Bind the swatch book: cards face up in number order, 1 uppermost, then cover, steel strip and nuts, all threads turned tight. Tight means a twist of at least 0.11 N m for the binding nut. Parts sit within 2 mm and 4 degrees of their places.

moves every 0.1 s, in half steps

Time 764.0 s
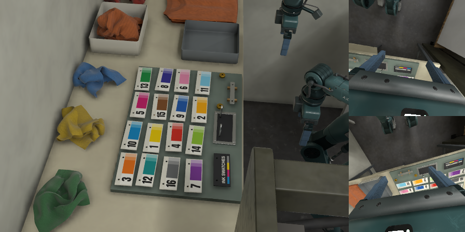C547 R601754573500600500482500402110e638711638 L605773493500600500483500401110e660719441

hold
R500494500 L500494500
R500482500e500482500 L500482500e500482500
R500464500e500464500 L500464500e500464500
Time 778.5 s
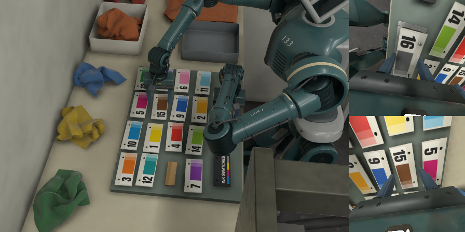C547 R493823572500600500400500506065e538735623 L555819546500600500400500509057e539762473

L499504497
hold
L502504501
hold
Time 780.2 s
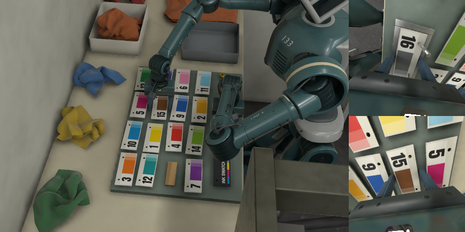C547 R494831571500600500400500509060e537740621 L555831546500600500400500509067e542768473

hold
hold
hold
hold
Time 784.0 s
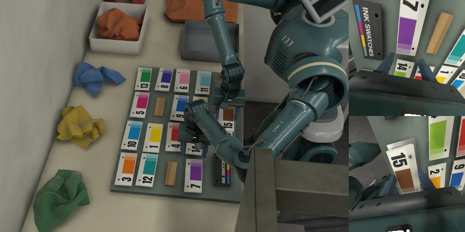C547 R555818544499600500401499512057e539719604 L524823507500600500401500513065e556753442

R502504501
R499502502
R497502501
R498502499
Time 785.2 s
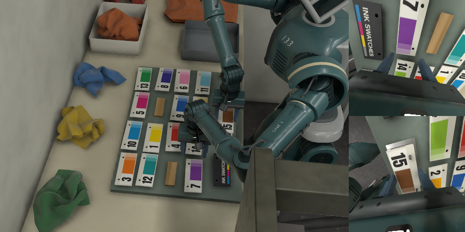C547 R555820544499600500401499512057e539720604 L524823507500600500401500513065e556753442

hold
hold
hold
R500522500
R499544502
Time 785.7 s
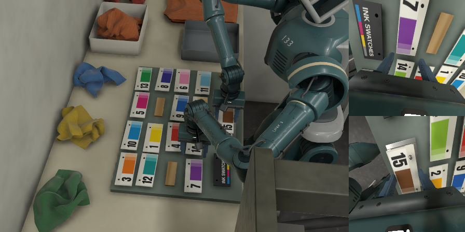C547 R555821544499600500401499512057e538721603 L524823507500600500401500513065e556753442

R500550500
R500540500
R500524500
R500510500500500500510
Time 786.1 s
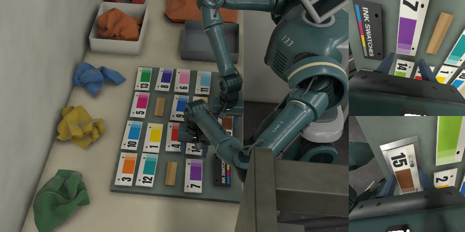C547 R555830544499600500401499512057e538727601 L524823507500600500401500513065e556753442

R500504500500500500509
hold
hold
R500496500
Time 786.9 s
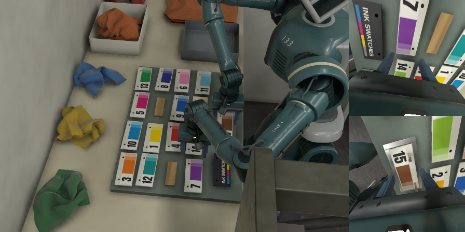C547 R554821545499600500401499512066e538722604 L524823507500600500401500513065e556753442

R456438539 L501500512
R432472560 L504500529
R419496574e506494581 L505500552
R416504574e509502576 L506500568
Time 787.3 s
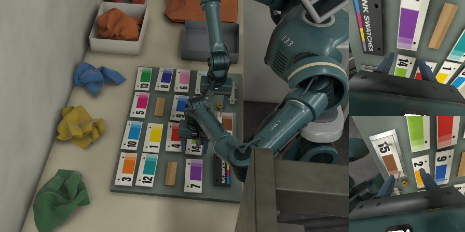C547 R541813556499600500401499512066e540716620 L524823513500600500401500513065e553754445

R414510574498498499500e510512570 L506500572
R417514573e510516561 L506500570
R416516574 L505498554
R417516573 L505500536500502500500
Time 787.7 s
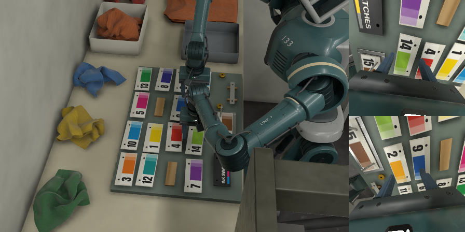C547 R523816572500600499401500511066e542719633 L526823527500600500401500513065e546757456

R415516572 L503500517
R415516572502498501500
R414514574
R417514573500498500500
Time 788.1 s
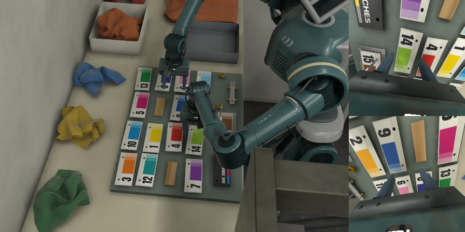C547 R505819588500600500401500510066e543725641 L526823529500600500401500514065e545758458

R415514572
R415514572
R415514572
R420514567501498503500
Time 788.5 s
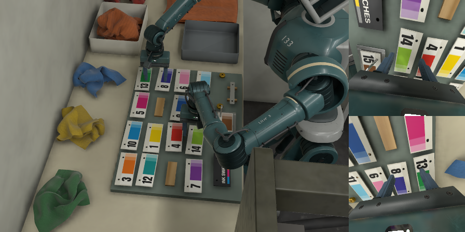C547 R487822603501600500401501510066e543734642 L526823529500600500401500514065e545758458

R436510553
R458506535
R478502518
hold
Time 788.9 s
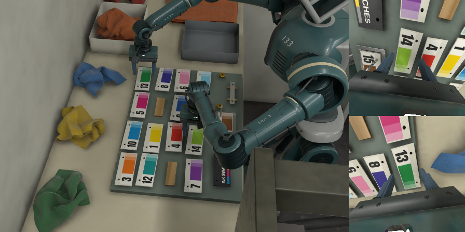C547 R477824612500600500400500509066e542739638 L526823529500600500401500514065e545758458

hold
R500500500
L500502500
L502516501
L502528501
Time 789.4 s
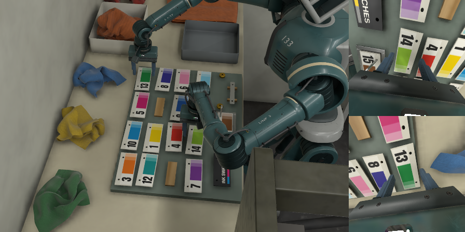C547 R477824612500600500400500509066e542739638 L526824529500600500401500514065e545758458

L502532501
L500530500
L501520498
L500508500
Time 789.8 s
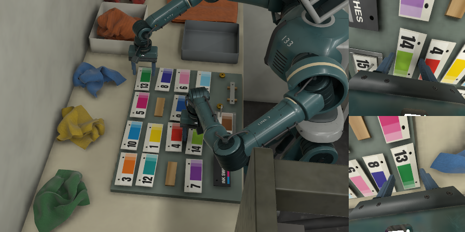C547 R477824612500600500400500509066e542739638 L526830529501600500401501514065e545761459

L500502500
L500500500500498500487
hold
L500500500
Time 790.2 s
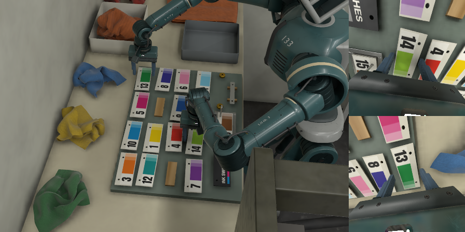C547 R477824612500600500400500509066e542739638 L526831529501600500401501513065e545761459

hold
hold
hold
hold
hold
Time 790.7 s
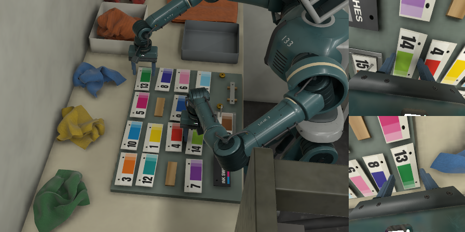C547 R477824612500600500400500509066e542739638 L526831529501600500401501513057e545761459

L500496500
L500482500
L500464500
L500440500e492466494
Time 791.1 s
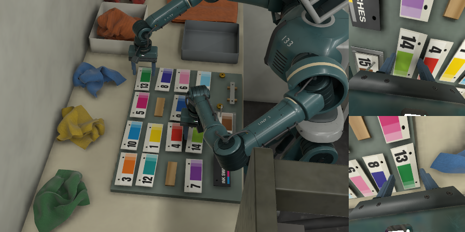C547 R477824612500600500400500509066e542739638 L526827529500600500401500513057e545760458

L507422504
L530428517
L556450532500498500500
L574474544500496500500
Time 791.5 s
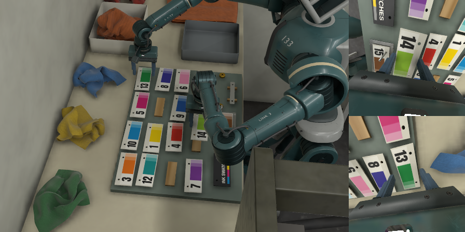C547 R477824612500600500400500509066e542739638 L532813533500600500401500512057e543754459

L582492550500496500500
L583502548
L578504545500498500500
L559506534
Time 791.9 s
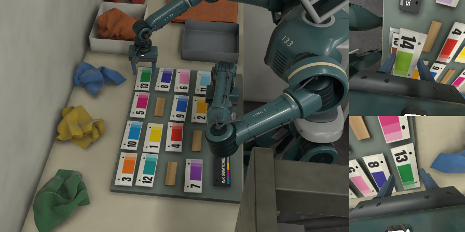C547 R477824612500600500400500509066e542739638 L550812543500600500400500510057e539758469

L539508521
L520508510
L505506503
L499504502
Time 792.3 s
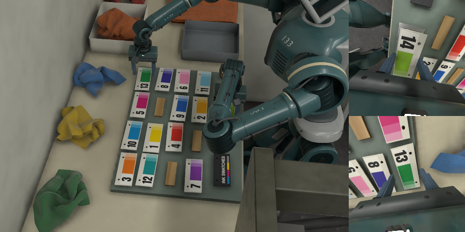C547 R477824612500600500400500509066e542739638 L555813546500600500400500510057e538760473

hold
hold
hold
L500502500500498500500
L500504500
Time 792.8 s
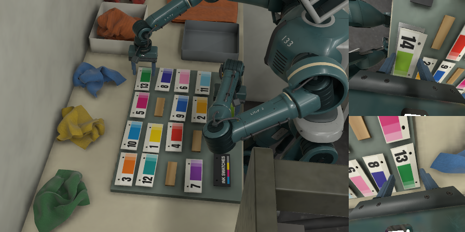C547 R477824612500600500400500509066e542739638 L555814546500600500400500509057e538760473

L500506500500498500500
L500510500
L501514498
L501514498
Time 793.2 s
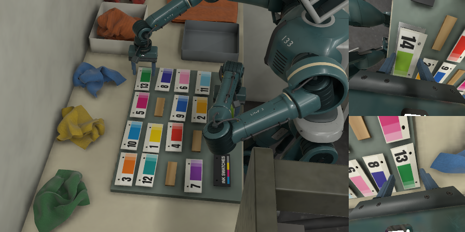C547 R477824612500600500400500509066e542739638 L555816546500600500400500508057e539761473

L500514500
L499510502
L497506501
L500502500
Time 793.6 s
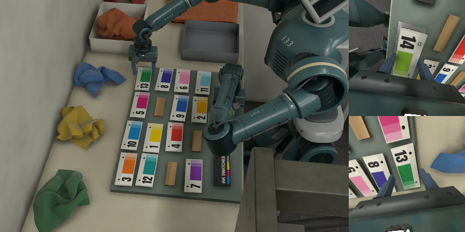C547 R477824612500600500400500509066e542739638 L555818546500600500400500508057e539762473

L504502497
L503502499
L499502502
hold
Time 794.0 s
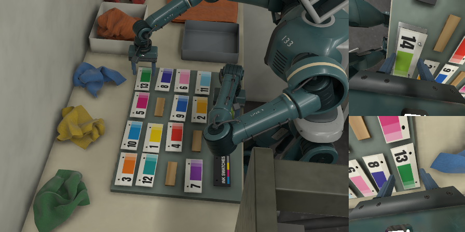C547 R477824612500600500400500509066e542739638 L555819546500600500400500508057e539763473

L499500497
L501502498
L504502502
L502504501
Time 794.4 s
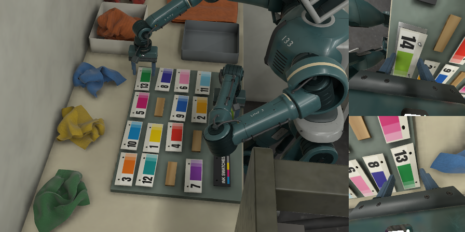C547 R477824612500600500400500509066e542739638 L555819546500600500400500508057e539763473

L500504500
L498504499
hold
hold
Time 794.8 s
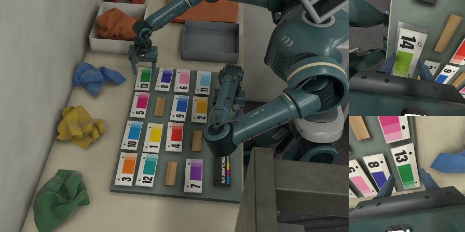C547 R477824612500600500400500509066e542739638 L555820546500600500400500508057e540763473

R496514498 L500522500
R494530499 L500542500
R496536498 L500546500
R498530499500498500500 L500538500
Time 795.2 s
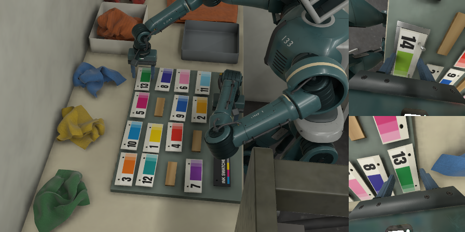C547 R476829612500600500400500509066e541743636 L555826546500600500400500508057e541766473

R500518500 L500524500
R500508500
L500502500
hold
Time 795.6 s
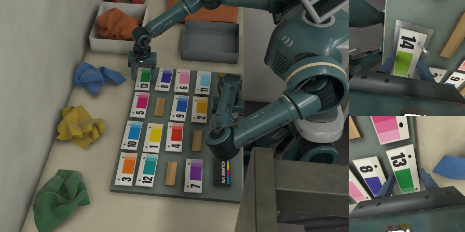C547 R476831612500600500400500509066e541745635 L555829546500600500400500508057e542768473

R500500500500500500486 L500500500500500500510
L500500500500500500507
hold
hold
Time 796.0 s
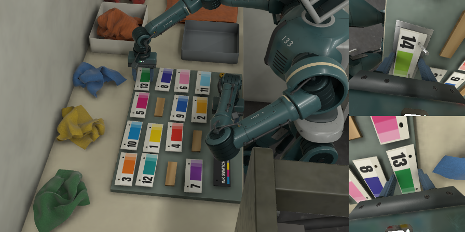C547 R476831612500600500400500509057e541745635 L555829546500600500400500508064e542768473

R500496500 L500498500
R504482497 L500480500
R511468492e501464512 L498458499
R534464472500502500500e505452522 L492432494
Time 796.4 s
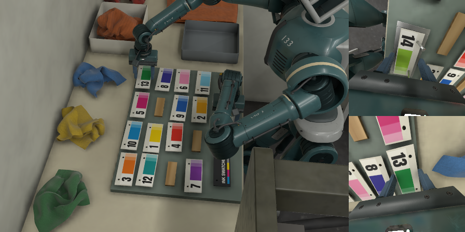C547 R478827610500600500400500509057e541741636 L555823546500600500400500508064e541766473

R559466449 L480420486
R576472437 L452440467
R579476435499502497500 L427472448
R578478434 L412496439
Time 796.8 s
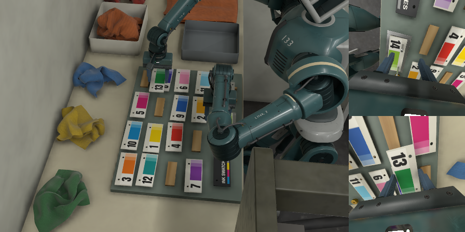C547 R493821597500600500401500510057e543731642 L543813537500600500400500508064e541757465

R579478432 L410506438500502500500
R579478432e500460487 L410512438
R579478432500502500500 L411514436
R578478434 L411516436500502500500
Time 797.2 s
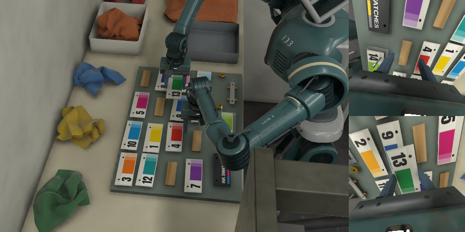C547 R510816583499600500401499511057e543722639 L524815524500600500400500509064e546754454

R578478434 L412518439
R578480434 L412518439
R579486432501502498500 L412518439
R579492432 L413516437
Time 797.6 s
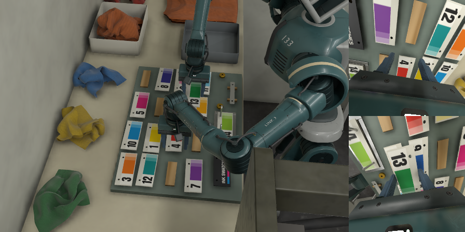C547 R527812568500600501401500512057e542717632 L505819510501600501401501510064e548753451

R579496432e490488444 L412516439499502502500
R578498434e492488436 L413516441e488496516
R578500434e492490431 L418516444e481496520
R575502435 L436512457
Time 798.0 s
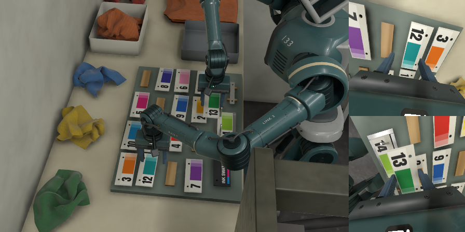C547 R544812554500600500401500512057e540715618 L487823497500600501401500511064e546753453

R573504438 L459508471
R555506452 L478504487
R536508469 L493502496
R516508486
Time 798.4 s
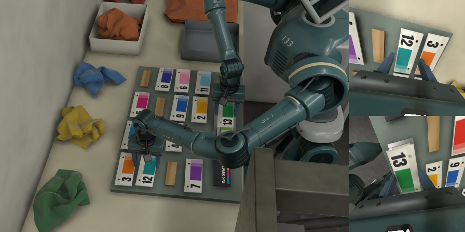C547 R555813544500600500401500512057e540716606 L483824495500600501401500511064e545753455

R504506496
hold
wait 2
R501502503
R501504503
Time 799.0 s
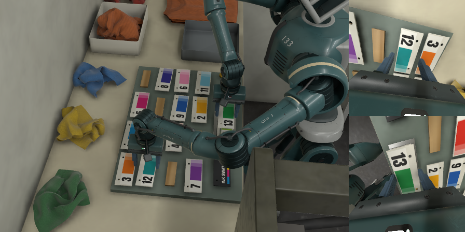C547 R555814544500600500401500512057e539716605 L483823495500600500401500511064e545753455

R502508501
R500510500
R500512500
R500514500
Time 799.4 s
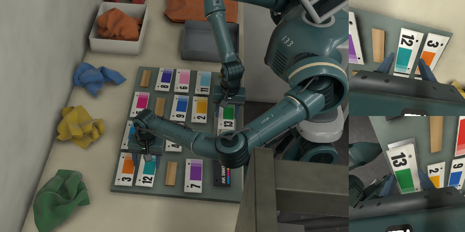C547 R555816544500600500401500512057e539718605 L484823495500600500401500511064e545753455

R500514500
R497510501
hold
R498502499
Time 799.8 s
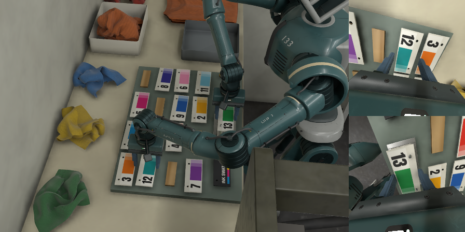C547 R555818544500600500401500511057e539719605 L484823495500600500401500511064e545753455

R503502499
hold
R501502503
hold
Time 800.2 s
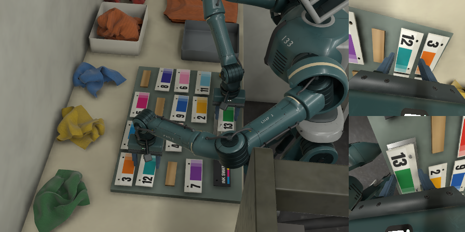C547 R555818544500600500401500512057e539719604 L484824495500600500401500511064e545753455

R498500499
R501502498
R502502501
R501504503
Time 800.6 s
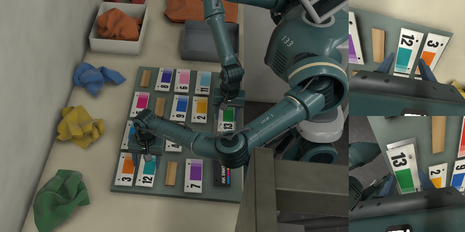C547 R555819544500600500401500512057e539719604 L484823495500600500401500511064e545753455

R500504500
R498504499
hold
hold
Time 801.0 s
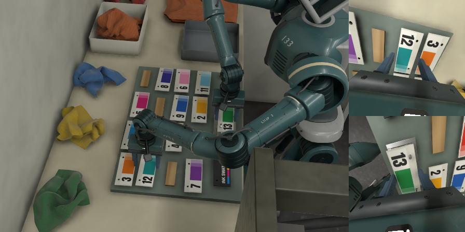C547 R555819544500600500401500512057e539720604 L484823495500600500401500511064e545753455

R500520500 L502514501
R500538500 L503528499498500499500
R500544500 L503534499
R500538500 L500528500
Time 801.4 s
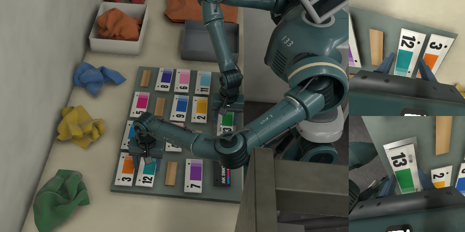C547 R555826545500600500401500512057e538724602 L484828495500600500401500511064e545755456

R500522500 L499518502
R500510500 L500510500
R500502500
hold
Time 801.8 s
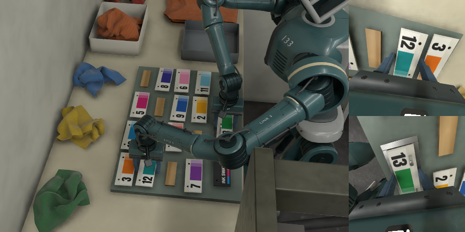C547 R555829545500600500401500512057e538726601 L484831495500600500401500511064e545757457

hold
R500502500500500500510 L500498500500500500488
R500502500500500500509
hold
